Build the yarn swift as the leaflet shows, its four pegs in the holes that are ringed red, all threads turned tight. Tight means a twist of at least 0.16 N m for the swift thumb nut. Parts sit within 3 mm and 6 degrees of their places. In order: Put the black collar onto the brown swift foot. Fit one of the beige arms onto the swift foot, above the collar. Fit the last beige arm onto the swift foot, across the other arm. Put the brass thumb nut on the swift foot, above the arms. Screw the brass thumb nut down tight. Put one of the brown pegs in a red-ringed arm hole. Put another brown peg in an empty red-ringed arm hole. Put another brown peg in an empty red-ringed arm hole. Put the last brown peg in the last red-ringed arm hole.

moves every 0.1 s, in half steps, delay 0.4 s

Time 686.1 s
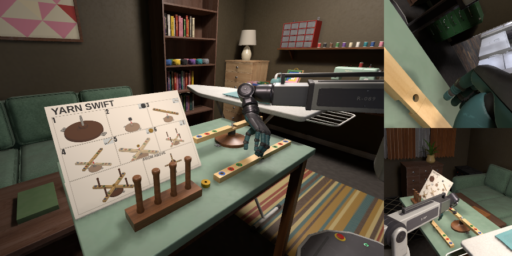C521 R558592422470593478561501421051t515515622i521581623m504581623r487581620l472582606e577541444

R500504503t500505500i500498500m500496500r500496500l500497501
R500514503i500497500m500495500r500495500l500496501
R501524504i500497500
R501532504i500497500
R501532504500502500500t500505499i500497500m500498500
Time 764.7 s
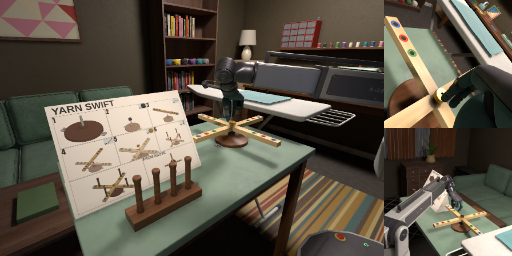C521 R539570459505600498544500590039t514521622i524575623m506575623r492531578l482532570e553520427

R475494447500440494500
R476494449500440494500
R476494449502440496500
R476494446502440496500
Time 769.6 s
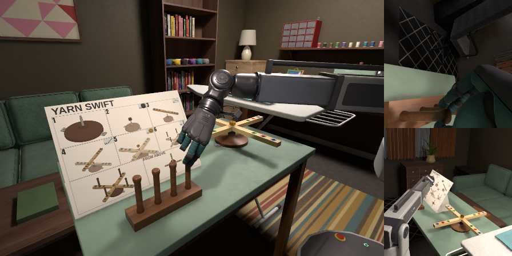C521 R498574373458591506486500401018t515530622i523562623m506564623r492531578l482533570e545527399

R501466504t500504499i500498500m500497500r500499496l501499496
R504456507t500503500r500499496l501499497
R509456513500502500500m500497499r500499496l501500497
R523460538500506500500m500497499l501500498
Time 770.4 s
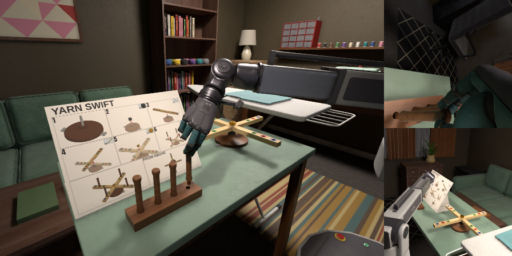C521 R499565374458591506485500401015t515532622i524561623m506563623r492530573l483531565e546519399

R566486607500512500500
R566486607501514499500
R567486606500514497500
R566486607500512497500
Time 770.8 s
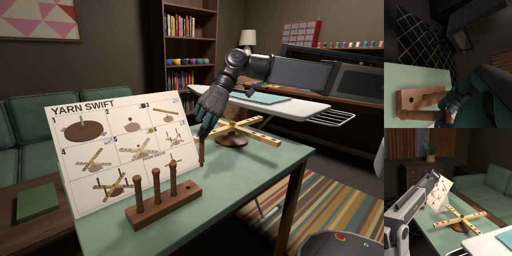C521 R510559391458590509478500402014t515532622i524560622m507563623r492529571l483531564e559515412

R566486607501512499500
R567486609501514499500
R567486606500514500500
R567486606500512500500
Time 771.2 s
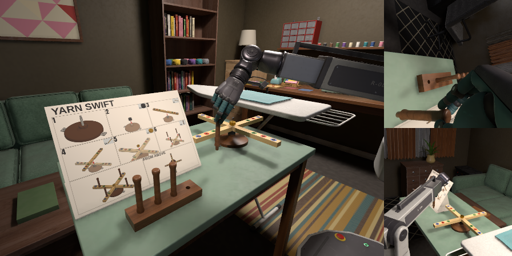C521 R522556411459590512470500405014t515532622i524560622m507563623r492530571l483531564e574512428

R567486609501512499500
R567488609501514499500
R566488607501514499500
R566490607501512499500
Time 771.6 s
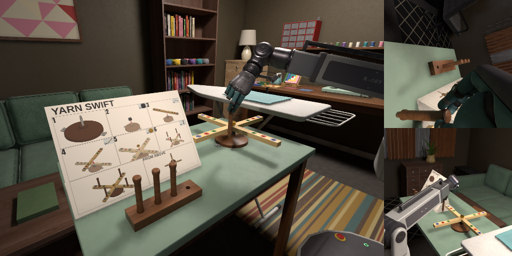C521 R537553433461591516461499408014t515532622i524560622m507563623r492530571l483531564e589510444

R567492609501512499500
R569496608501514499500
R569500608500514497500
R566506605500512497500
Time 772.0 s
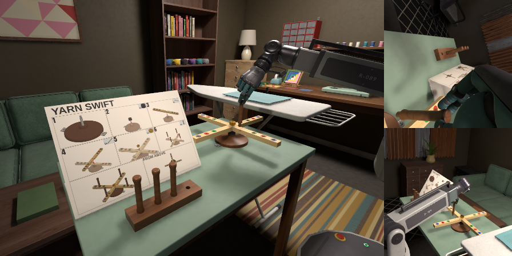C521 R553550458462590520452499412014t515532622i524560622m507563623r492530571l483531564e602508459

R561512599501512499500
R546514577501510499500
R531512553501508499500
R514506528
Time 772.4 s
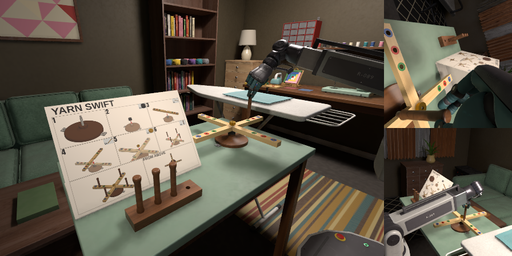C521 R568549480465591523444499417014t515532622i524560622m507563623r492530571l483531564e615507475

R504502510
R500500503500500500500t501505498r500500498
hold
Rl501499500
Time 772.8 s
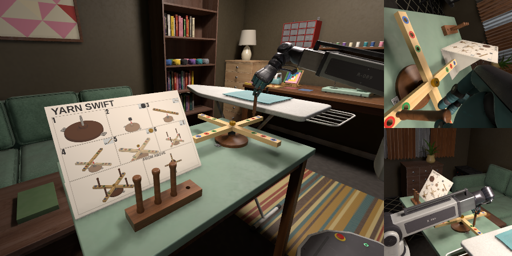C521 R578551496466591526439500421014t515532622i524560622m507563623r492530571l483531563e624509487

Rm500497499
Rl501499500
hold
hold
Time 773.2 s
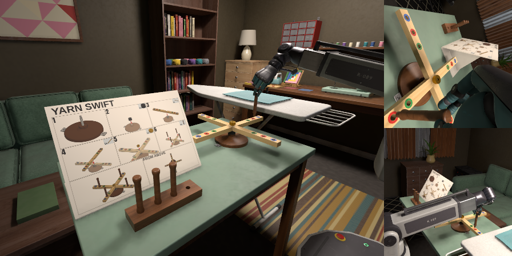C521 R579551497467591526438500421014t516532622i524560622m507563623r492530571l483531563e624509488

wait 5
R498502504
R498504507
R497508508
R498508507
R498510504
R500512503
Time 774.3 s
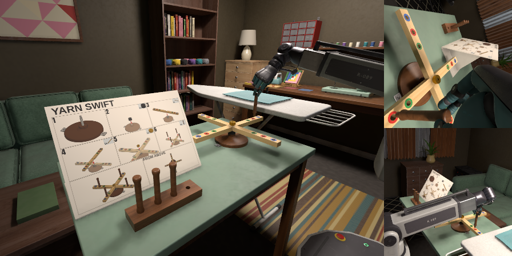C521 R579551497467591526438500421014t516532622i524560622m507563623r492529571l483530563e624509488

R500514503
R501514501
R501516499
R501518499503500500500
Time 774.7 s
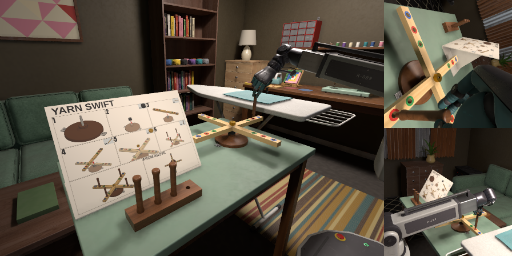C521 R578553498467591526438500421014t516532622i524560622m507563623r492529571l483530563e623510489

R503518497504500502500
R503516495504500502500
R503510497
hold
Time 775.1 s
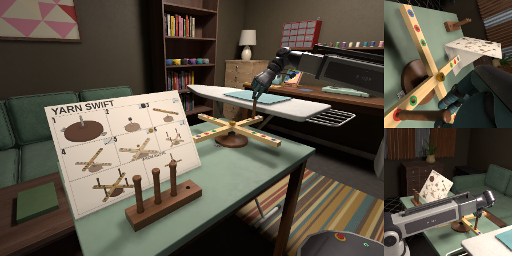C521 R578556498467591526438500421014t516532622i524560622m507563623r492529571l483530563e624513489

hold
hold
Rt500502499i500499500m500499499r500500499
Rt499500500i500501500m500499500r500500501l500500501
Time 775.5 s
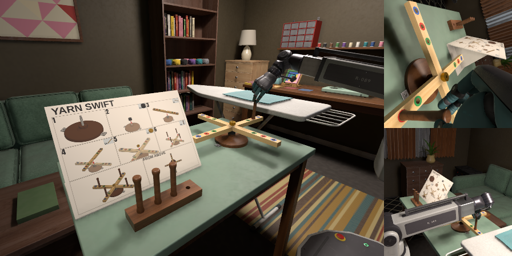C521 R579560497466590529438501421014t516532622i524560622m507563623r492529571l483530563e625516486

Rt500499500m500501500r499500500l499500500
Ri500501500r500500499l500500499
Rt500499500i500501500m500501500r500500499l501500500
Rt500499500i500502500m500502500l501500500
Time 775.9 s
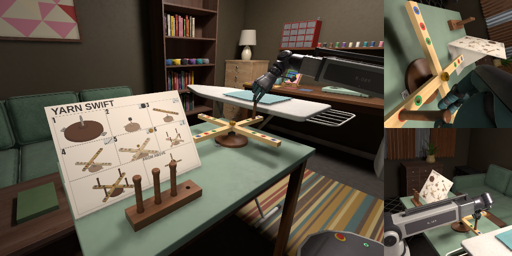C521 R579560497466590529438502421015t516532622i524560622m507563623r492529571l483530563e625516486

Rt500495500i500505501m500505500r500500501
Rt500492500i500510500m500508500r500501503l500501504
Rt500490500i500512500m500509500l500501505
Rt500494500i500509500r499501503
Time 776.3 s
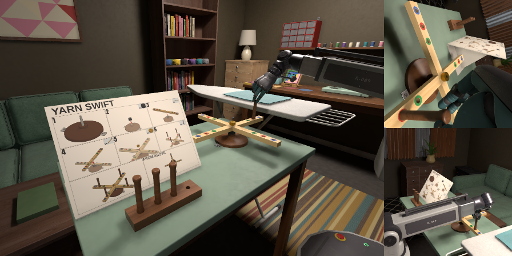C521 R579560497466590529438502421017t516531622i524561623m507564623r492529570l483530562e625516486

Ri500504499r499501503
Rr499501503l500501502
Rl500501502
Rr500500502l500501502
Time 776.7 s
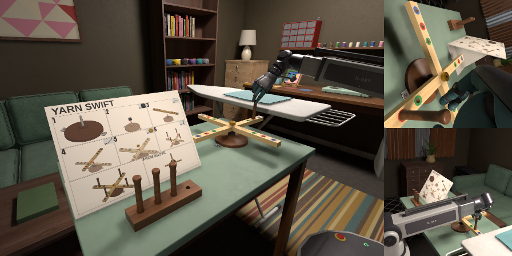C521 R579560497466590529438502421033t515523622i524571624m507572623r492530573l483530565e625516486

R499490501l500501502
R499470501l500501502
R496460496
R488462484500498500500
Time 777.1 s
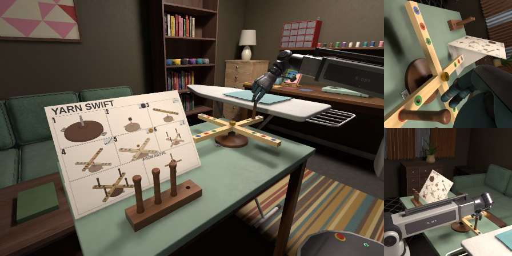C521 R579560497466590529438502421039t515520622i524574623m507575623r491531577l482531568e625516486

R471472459500492500500
R452482428499488501500
R439494407497486500500
R431502398499484499500
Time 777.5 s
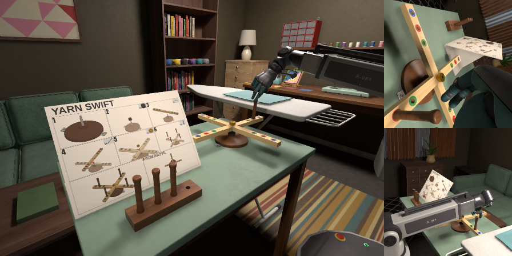C521 R579554497466590529438502422040t515520622i524574623m507575623r491531578l482532570e624511486

R428506395499484501500
R427510394499484501500
R427510394499482501500
R427512394499482501500
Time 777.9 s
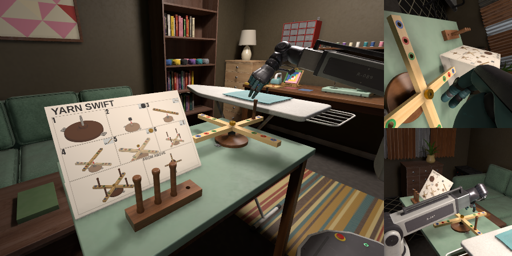C521 R569550483464590526444501417040t515520622i524574623m507575623r491531579l482532570e616508476

R428512395499484501500
R430512394499484501500
R427510394497482503500
R427510394496482501500
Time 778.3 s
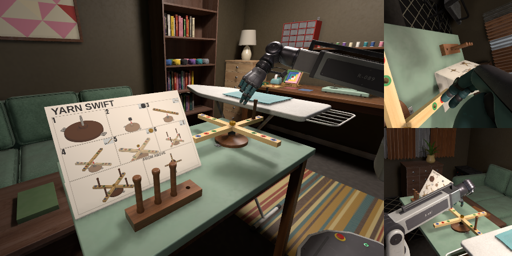C521 R556552463462590522453502412040t515520622i524574623m507575623r491531579l482532570e602509461

R428512395497482500500
R428512395499484501500
R428510395499484501500
R427510394499482501500
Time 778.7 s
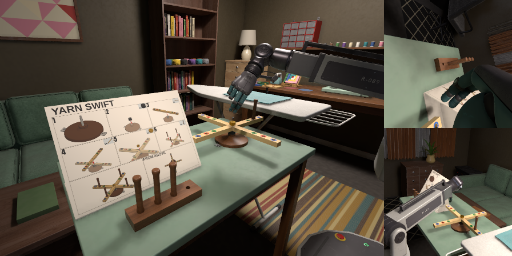C521 R538554437460590517465502406040t515520622i524574623m507575623r491531579l482532570e587511445

R426510395497482503500
R426512395497484503500
R427514396497484500500
R427516396497484500500
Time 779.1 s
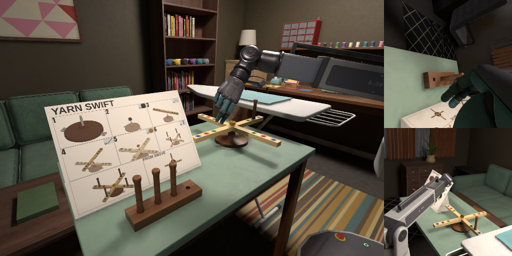C521 R523557414458590511477501403040t515520622i524574623m507575623r491531579l482532570e571513429

R427518399499484501500
R427520402499484501500
R436520418499486501500
R451516442499490501500
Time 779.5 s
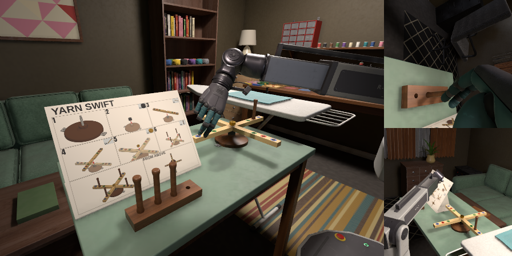C521 R507560391457590505489501401040t515520622i524574623m507575623r491531579l482532570e553515413

R472510469499494501500
R489504488499496501500
hold
hold
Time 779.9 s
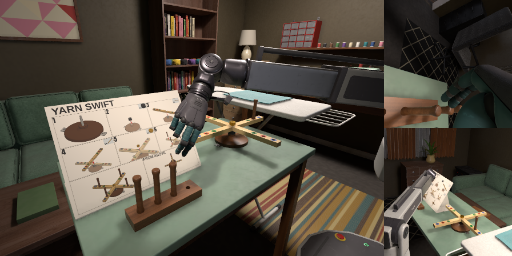C521 R492564370457590501500501400040t515520622i524574623m507575623r491531579l482532570e535518398

hold
R500500503
R500502503t500502500i500499500m500497499
R500516503t500501500i499500500m500498499
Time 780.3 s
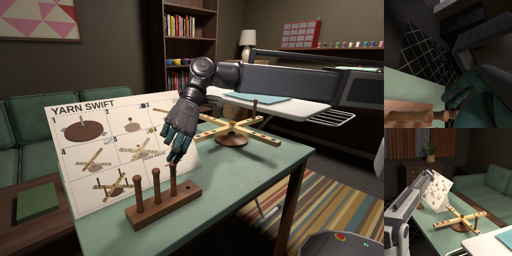C521 R488565365457590499503500400040t515520622i524574623m507575623r491531579l482532570e531519395

R501530504t500510498i499496500m499494499r500500498l501500500
R501536504t500501500i500499500m500499500r500500499l500500501
R501534504t500501500
R500522503t501511497i500494499m500495498r500499497l501500499
Rt500499500i500499500m500500501r499500500l500500501
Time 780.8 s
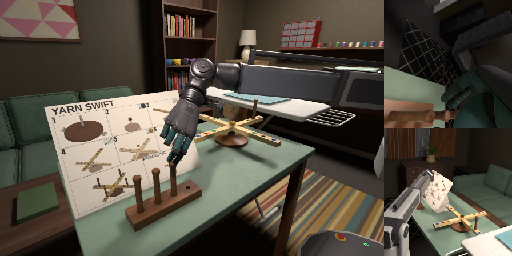C521 R488567365457590499503500400037t515521622i524574623m507573623r491531579l482532570e531521395

Rt500502500i500499500m500499500r500500499
Rt499493502i500502501m500503501r500500501
Rt499498501m500499500
Rt500502500i500497500m500495500
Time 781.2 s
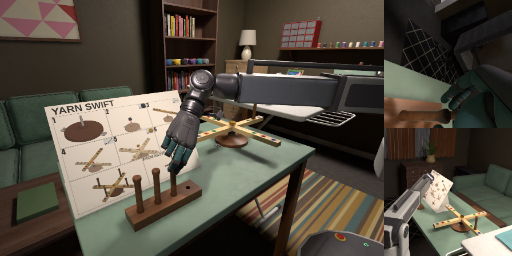C521 R488574365457590499503500400029t516527621i524571623m507570622r491531578l482532570e531527395

Rt500505500i500493500m500492500l501501500
Ri500493500m500496500
Rt500504500i500494499m500496500
Rt500503500i500495499m500497500
Rt500503500
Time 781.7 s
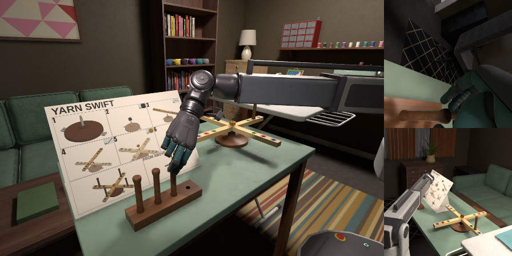C521 R488574365457590499503500400029t515526622i524570623m506569623r491531578l481532571e531527395

Rt500501499i500501500m500499499r500500499
R500496503t500503499i500501500r500499497l501499498
R500482503t500504499i500499500m500498499r500499496l501499496
R501466504r500499496
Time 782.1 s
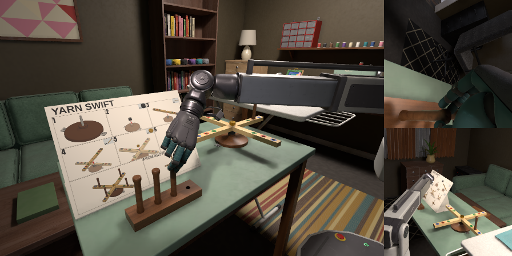C521 R488574365457590499503500400017t515531622i524562622m507563623r491531579l482532570e531527395

R502456506r500499496l501500497
R506454513500502500500m500497499r500499496l501500498
R518456538500504500500l501500498
R533458564499508499500r500500497
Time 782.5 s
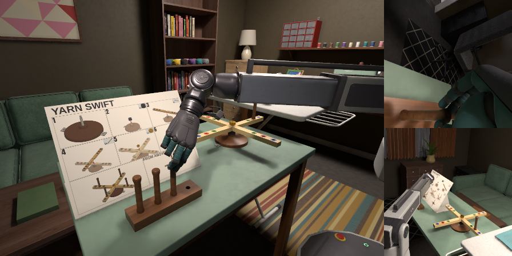C521 R488572365457590499503500400016t515532622i524562622m507563622r491531577l482532568e531525395

R543464588499510499500
R546468603500512497500
R547474611500512497500
R545476615500514497500
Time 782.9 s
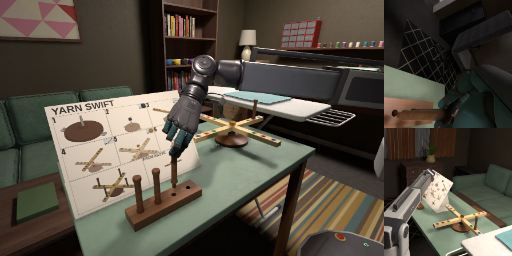C521 R490563369457590500502500400015t515532622i524561623m507563623r492530573l483531564e533517398

R543480615500514497500
R538484616500512497500
R534484617501512499500
R531484619501514499500
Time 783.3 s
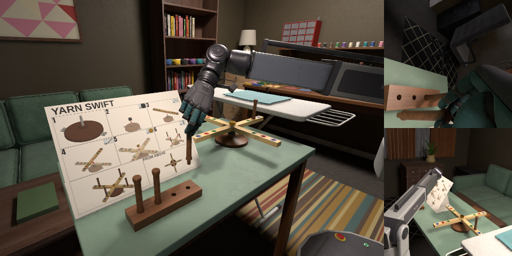C521 R500556389458591502494500400015t515532622i524561623m507563623r492530572l483531564e544512414

R527486621500514500500
R524490623500512500500
R521492623503512500500
R517492621503514500500
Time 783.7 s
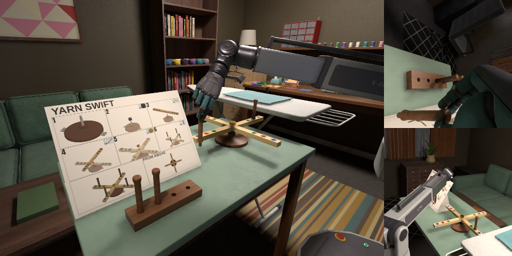C521 R508552414459591506484500401015t515532622i524561623m507563623r492530572l483531564e554508433

R514492621501514501500
R514492621501512501500
R512494623501512501500
R511496624501514501500
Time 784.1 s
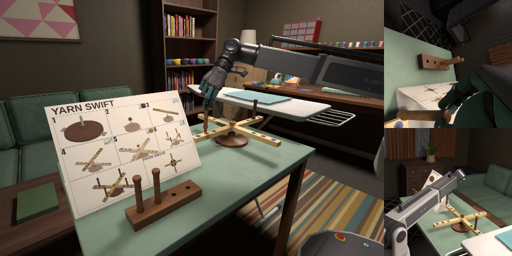C521 R514550439460591510475500403015t515532622i524561623m507563623r492530572l483531564e561506452

R511500624501514501500
R511504621503512500500
R510510617503512500500
R510512608501512501500
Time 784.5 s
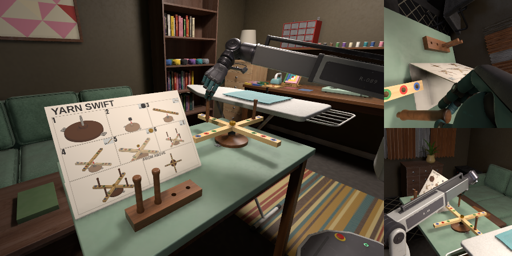C521 R517548465460591514466499406015t515532622i524561623m507563623r492530572l483531564e565505473

R509512586501510501500
R507508556501508501500
R503504527
R502502509
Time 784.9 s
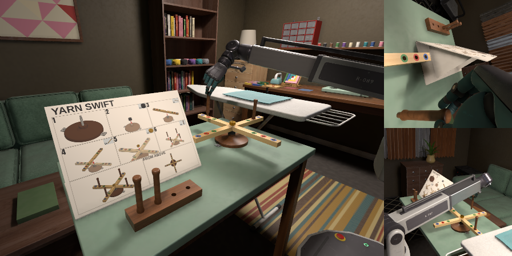C521 R519549491461590518458500409015t515532622i524561623m507563623r492530572l483531564e567506493

hold
hold
Rt500504499r500500498l501499500
hold
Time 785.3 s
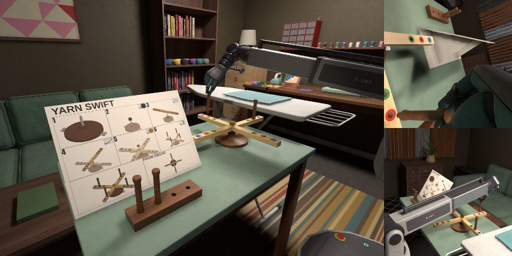C521 R520551504461590521453500412015t515532622i524561623m507563623r492530572l483531564e569507503

hold
Rl501499500
hold
hold
hold
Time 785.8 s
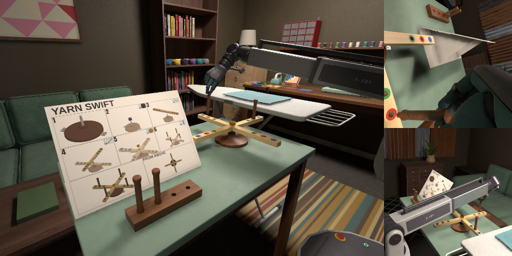C521 R520551504461590521453500412015t515532622i524561623m507563623r492530571l483530563e569507503

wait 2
R505506503
R508514503
R507516502
R503514500
R501514501
R501514501
R499514501500500497500
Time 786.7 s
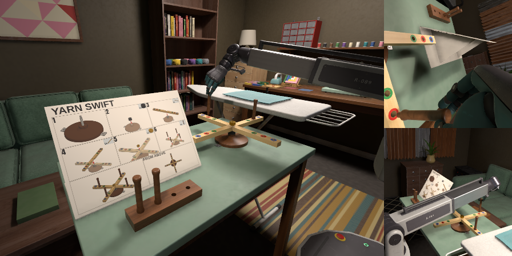C521 R521553504461590521453500412015t515532622i524561623m507563623r492530571l483529563e570509503

R497516500
R497518500502500496500
R497516500
hold
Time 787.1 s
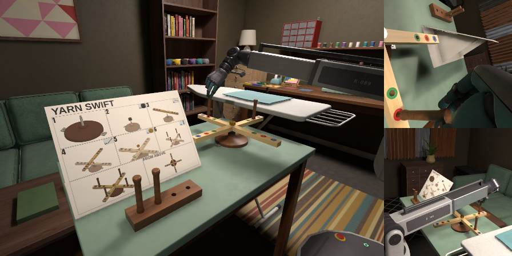C521 R522556504461590521453500412015t515532622i524561623m507563623r492530571l483529563e570512503

hold
R501500501
hold
Rt500503499m500498499l500500501
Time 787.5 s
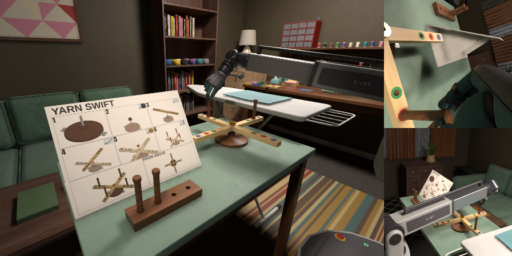C521 R521560503463591522453502412015t515532622i524561623m507563623r492530571l483529563e568514502

Rt500501500m500499500r500500499l500500501
Rt500499500i500501500m500501500r500500501l501500500
Rr500500501l501500500
Rt500499500i500502500m500501500r500500499
Rt500499500m500501500r500500499
Rt500497500i500503500m500503500
